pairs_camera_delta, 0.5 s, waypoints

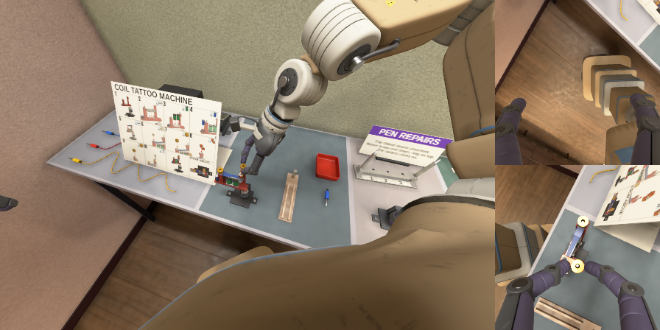R -7 0 444, -41 57 71, -10 -80 59, 17, tips 0 -17 146, 0 16 146. L -376 69 186, 0 59 81, 92 -31 23, 126, tips 0 75 146, 0 -74 147. Base. Camera 1357, 0 -59 -81

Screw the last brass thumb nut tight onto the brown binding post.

R: position x=-1 y=+0 z=+1 grip=+10 thumb thumb_x=+0 thumb_y=-6 thumb_z=+0 index index_x=+0 index_y=+5 index_z=+0 | L: position x=+0 y=+0 z=+0 | base forward=+0 left=+0 turn_left=+0.0
